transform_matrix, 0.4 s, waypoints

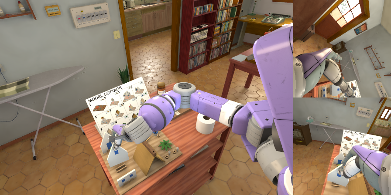R 582 -244 1027, 35 14 -92, 42 -91 2, 0, tips 15 37 124, 16 56 125, 6 44 63, -10 43 56. L 481 96 1268, 29 -95 -5, -90 -29 31, 96, tips 15 12 123, 21 -106 124, 4 -106 125, -13 -107 122. Base. Camera 379 162 1597, 10 -79 -61, -100 -7 -7
right matrix: 0.835 0.422 0.353 0.582 0.399 -0.906 0.140 -0.244 0.379 0.024 -0.925 1.027; gripper: 0.000; thumb: 0.015 0.037 0.124; index: 0.016 0.056 0.125; middle: 0.006 0.044 0.063; ring: -0.010 0.043 0.056
left matrix: 0.315 -0.903 0.293 0.481 0.044 -0.294 -0.955 0.096 0.948 0.313 -0.053 1.268; gripper: 0.096; thumb: 0.015 0.012 0.123; index: 0.021 -0.106 0.124; middle: 0.004 -0.106 0.125; ring: -0.013 -0.107 0.122
base: 0.000 0.000 0.000

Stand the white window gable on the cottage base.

right matrix: 0.822 0.456 0.342 0.555 0.428 -0.890 0.157 -0.305 0.376 0.017 -0.926 1.106; thumb: 0.016 0.049 0.120; index: 0.018 0.044 0.121; middle: 0.006 0.045 0.062; ring: -0.010 0.042 0.056
left matrix: 0.315 -0.903 0.293 0.481 0.044 -0.295 -0.955 0.096 0.948 0.313 -0.053 1.269
